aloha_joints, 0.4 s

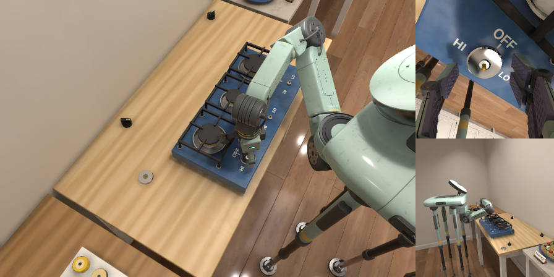R joints 35 111 -60 139 -49 96 52, 401 161 98, -6 -9 -99, 85 -52 0, 68. Torso joints 605. Base. Camera 138 553 983, 38 -32 -87, -65 -76 0
[0.604, 1.932, -1.048, 2.425, -0.860, 1.674, 0.914, 0.57, 0.605, 0.000, 0.000, 0.000]

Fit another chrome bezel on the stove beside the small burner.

[0.505, 2.017, -1.032, 2.209, -0.825, 1.745, 0.855, 0.57, 0.605, 0.000, 0.000, 0.000]
